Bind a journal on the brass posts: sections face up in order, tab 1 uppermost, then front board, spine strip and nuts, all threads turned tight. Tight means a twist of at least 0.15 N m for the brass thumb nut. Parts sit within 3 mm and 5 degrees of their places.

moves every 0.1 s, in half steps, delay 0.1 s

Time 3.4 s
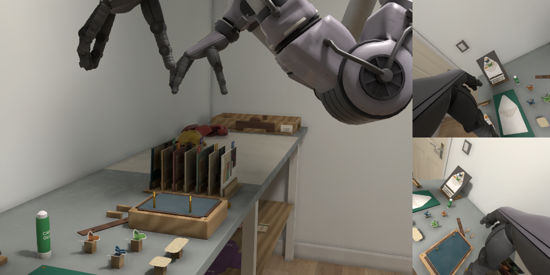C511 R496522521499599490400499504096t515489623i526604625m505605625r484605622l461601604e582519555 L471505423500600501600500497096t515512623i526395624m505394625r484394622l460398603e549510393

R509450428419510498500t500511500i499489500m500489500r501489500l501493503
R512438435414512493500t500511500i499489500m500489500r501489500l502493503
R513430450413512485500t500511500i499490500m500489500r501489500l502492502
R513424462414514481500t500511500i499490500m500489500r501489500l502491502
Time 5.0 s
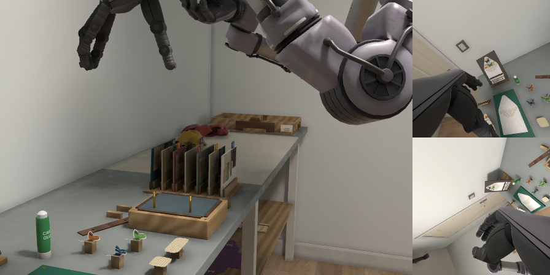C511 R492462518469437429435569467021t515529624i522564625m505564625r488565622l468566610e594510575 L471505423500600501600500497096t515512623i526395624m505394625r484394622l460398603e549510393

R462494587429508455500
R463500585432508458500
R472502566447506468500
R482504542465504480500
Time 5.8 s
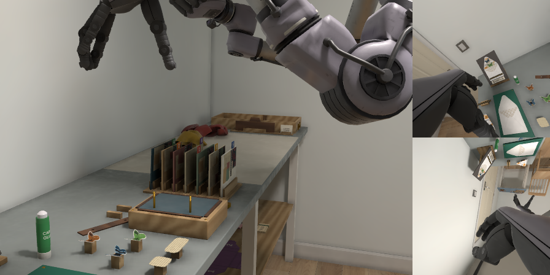C511 R479459547432428488461550423021t515529624i522565625m505565625r488565622l468566610e597507579 L471505423500600501600500497096t515512623i526395624m505394625r484394622l460398603e549510393

hold
hold
R500500502498502498500
R496504509493502495500
R490510525480502486500
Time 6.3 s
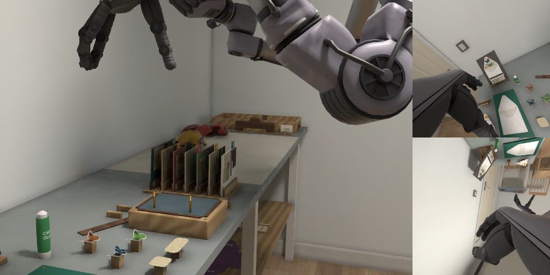C511 R478459547431428490460549423021t515529624i522565625m505565625r488565622l468566610e597507579 L471505423500600501600500497096t515512623i526395624m505394625r484394622l460398603e549510393

R482518542465502478500
R477528559451502469500
R473542574434504462500
R470558586421508453500
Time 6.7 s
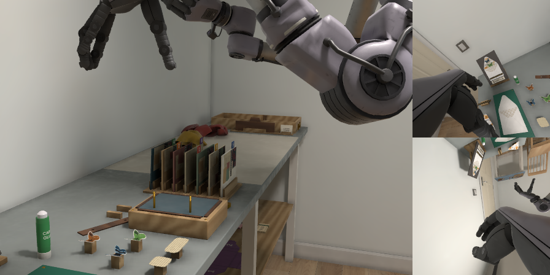C511 R474464559419442510467531411021t515529624i522565625m505565625r488565622l468566610e598506581 L471505423500600501600500497096t515512623i526395624m505394625r484394622l460398603e549510393

R471578592412510448500
R477598597400512444500
R486614593391516440500
R497628585385520439500
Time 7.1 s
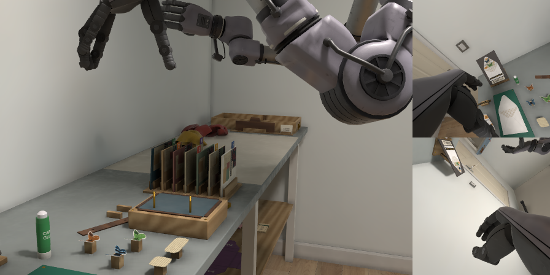C511 R468481577408487537464487407021t515529624i522565625m505565625r488565622l468566610e600504584 L471505423500600501600500497096t515512623i526395624m505394625r484394622l460398603e549510393

R509638573383526439500
R522640561383530439500
R534634547389534440500
R540616536405534440500
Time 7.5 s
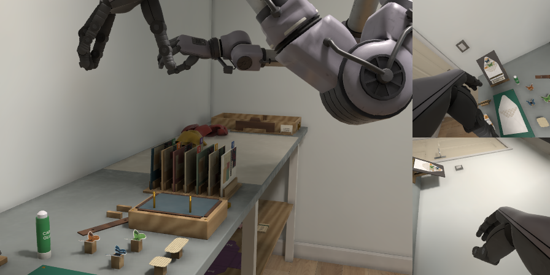C511 R471512593425559531435444450021t515529624i522565625m505565625r488565622l468566610e603500587 L471505423500600501600500497096t515512623i526395624m505394625r484394622l460398603e549510393

R547600523417532443500
R549584511428530447500
R551570501435528452500
R548554492445526458500
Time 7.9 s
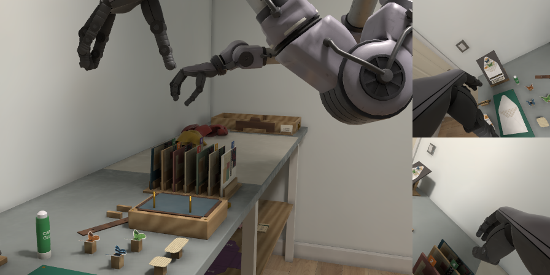C511 R483538597465593489406466507021t515529624i522565625m505565625r488565622l468566610e604494592 L471505423500600501600500497096t515512623i526395624m505394625r484394622l460398603e549510393

R542540491456522464500
R534530492467516470500
R525518494478512478500
R515510495486506487500
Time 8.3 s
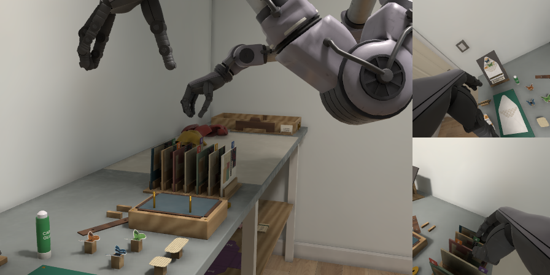C511 R492546594483592465404492527021t515529624i522565625m505565625r488565622l468566610e604491595 L471505423500600501600500497096t515512623i526395624m505394625r484394622l460398603e549510393

R507504497495502495500
hold
R498498500500500500500
hold
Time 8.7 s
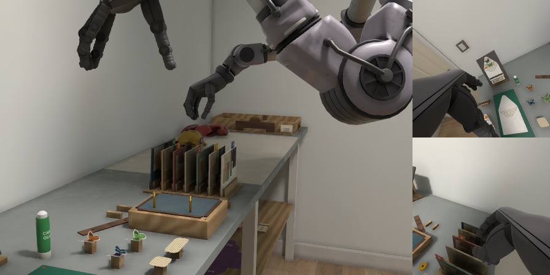C511 R494547593487591460405500530021t515529624i522565625m505565625r488565622l468566610e604490596 L471505423500600501600500497096t515512623i526395624m505394625r484394622l460398603e549510393

hold
R499506496
R497516491502500498500
R495530483504502499500
R494540479508502499500
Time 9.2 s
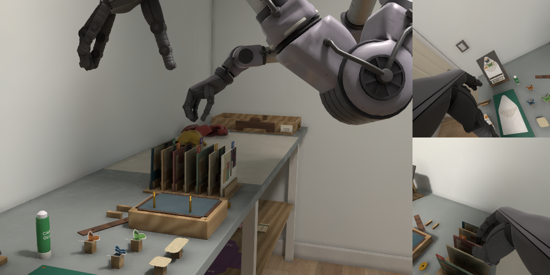C511 R494548592488591460405500530021t515529624i522565625m505565625r488565622l468566610e604492594 L471505423500600501600500497096t515512623i526395624m505394625r484394622l460398603e549510393

R492548474509502497500
R492548474509502497500
R492536478507502497500
R496524487
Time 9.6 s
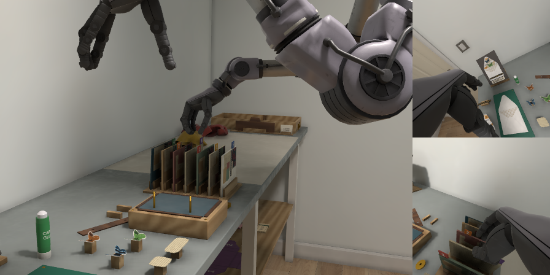C511 R492559587489593466405500532021t515529624i522565625m505565625r488565622l468566610e602504583 L471504423500600501600500497096t515512623i526395624m505394625r484394622l460398603e549510393

R497510493502500500500
hold
hold
hold
hold
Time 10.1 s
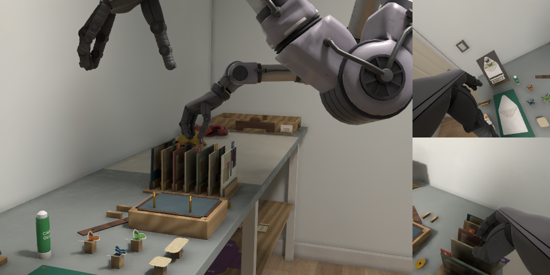C511 R491561586489594467405500532021t515529624i522565625m505565625r488565622l468566610e600507579 L471505423500600501600500497096t515512623i526395624m505394625r484394622l460398603e549510393

hold
R500500502
hold
R500500502
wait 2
R500522500t500503500i500497500m500496500r500496500l501496500
R500544502500498498500t500505500i500495500m500495500r500495500l501494500
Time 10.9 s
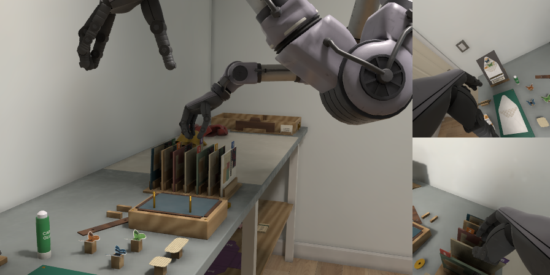C511 R491561586489594467405500532021t515529624i522565625m505565625r488565622l468566610e600507579 L471505423500600501600500497096t515512623i526395624m505394625r484394622l460398603e549510393

R500550500m500495500r500495500l501494500
R498540500t500504500i500495500m500494500r500494500l501494500
R500528500t500504500i500495500m500495500r500494500l501494500
R498514500t500504500i500495500m500494500r501494500l501494500
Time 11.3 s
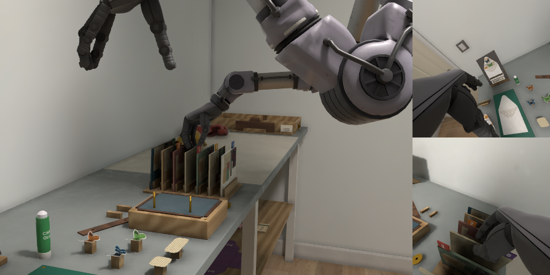C511 R491570586490594467405501531011t515534624i522560625m505559626r488559622l469560610e598511574 L471505423500600501600500497096t515512623i526395624m505394625r484394622l460398603e549510393

Rt500504500i499495500m500494500r501494500l501494500
R498502502t500504500i499495500m500495500
Rt500501500i500498500m500499500r500496500
Rt501516494i499493497m500497498r500497499l501498499
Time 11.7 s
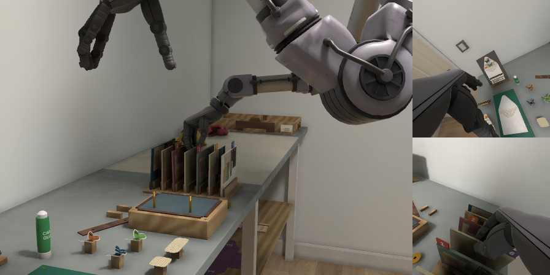C511 R491572586490594467405501531002t515537625i521554626m505553626r489553622l471553610e597511573 L471505423500600501600500497096t515512623i526395624m505394625r484394622l460398603e549510393

Rt504530485i499487493m500493495r500495498
Rt505539478i499482490m500490494r501493497l500497499
Rt505537479m500490494l500497499
R500498500i498481490m500489494l500497499
R500492500i498481491r501492496l500497499
R500482500l500497499
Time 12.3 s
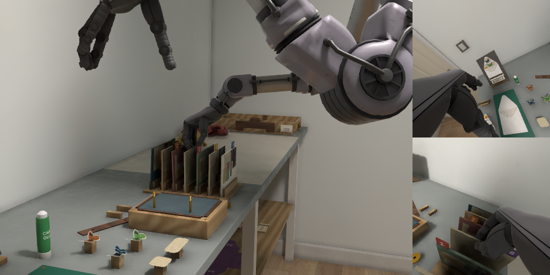C511 R491572586490594467405500531000t515540624i521552624m505553625r489552623l471552609e597511573 L471505423500600501600500497096t515512623i526395624m505394625r484394622l460398603e549510393

R495464493498502502500t506536479l500497499
R493450484493502503500
R486434463487502504500
R480426444479502506500
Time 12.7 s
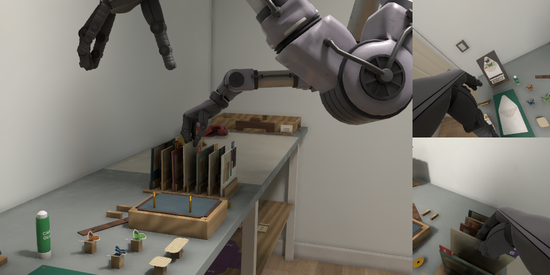C511 R490567585489594466405500531000t515540624i521552625m505552625r489552622l471552609e598510576 L471505423500600501600500497096t515512623i526395624m505394625r484394622l460398603e549510393

R473424422472500509500t505535480i498478489r500496498
R469422409468500510500
R469424401464502510500
R472436404462506506500
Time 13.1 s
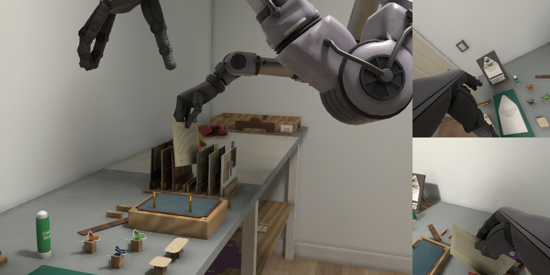C511 R485549569483584449405500532000t516541623i521554625m505552625r489550621l471549608e598509576 L471505423500600501600500497096t515512623i526395624m505394625r484394622l460398603e549510393

R479456415464514498500
R487474425463522489500
R495496434463530481500
R504516446462536473500
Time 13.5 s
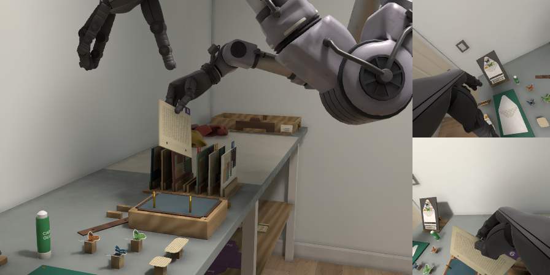C511 R480538551478570432408508538000t516541623i521554625m505552625r489550621l471549608e595516566 L471505423500600501600500497096t515512623i526395624m505394625r484394622l460398603e549510393

R510530457463540469500
R514540468463540467500
R520552481463540467500
R524562492462540465500
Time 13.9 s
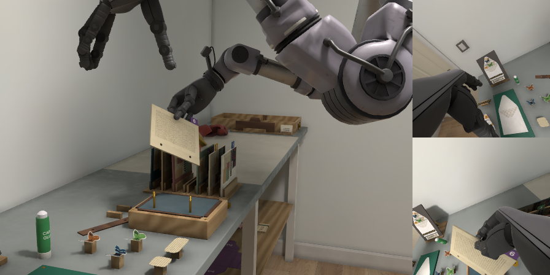C511 R481541540470555422425537555000t516541623i521554625m505552625r489550621l471549608e595521552 L471505423500600501600500497096t515512623i526395624m505394625r484394622l460398603e549510393

R527568499464540465500
R526568503464542465500
R528568503463542467500
R528568503463540467500
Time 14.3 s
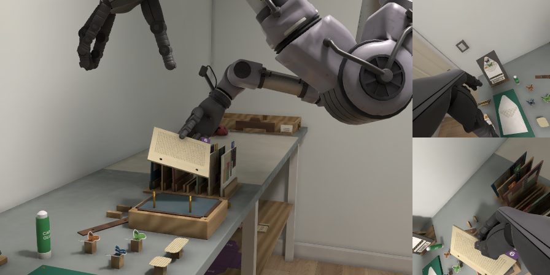C511 R486556538456540420461572557000t516541623i521554625m505552625r489550621l471549608e599523547 L471504423500600501600500497096t515512623i526395624m505394625r484394622l460398603e549510393

R524560502467536470500
R520552502472532475500
R516538501481522480500
R510522500488512488500
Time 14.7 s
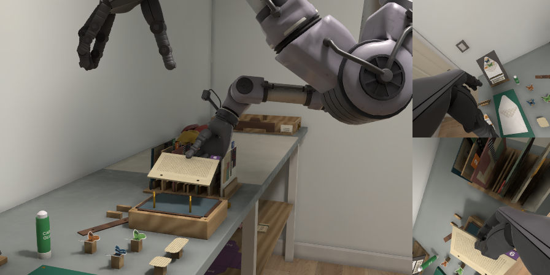C511 R490569538442531425493590543000t516541623i521554625m505552625r489550621l471549608e602523546 L471504423500600501600500497096t515512623i526395624m505394625r484394622l460398603e549510393

R502508500495506495500
hold
R500500500
hold
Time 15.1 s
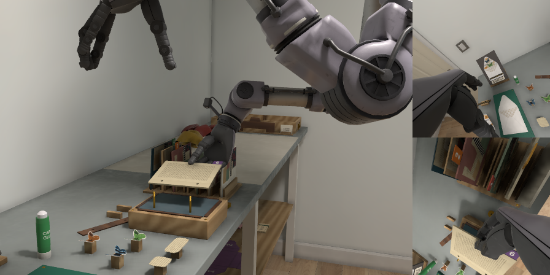C511 R492572538439530427500592538000t516541623i521554625m505552625r489550621l471549608e602523546 L471505423500600501600500497096t515512623i526395624m505394625r484394622l460398603e549510393

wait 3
R499504492496502501500
R497508483493504503500
R493514470489504504500
R491518462487504506500
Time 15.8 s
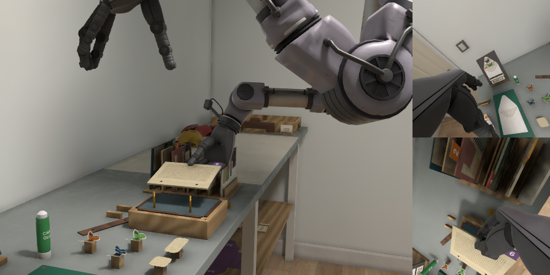C511 R491573537438528427500593536000t516541623i521554625m505552625r489550621l471549608e602523545 L471505423500600501600500497096t515512623i526395624m505394625r484394622l460398603e549510393

R492520466487504506500
R492520474489502504500
R496518487493500503500
R497516493
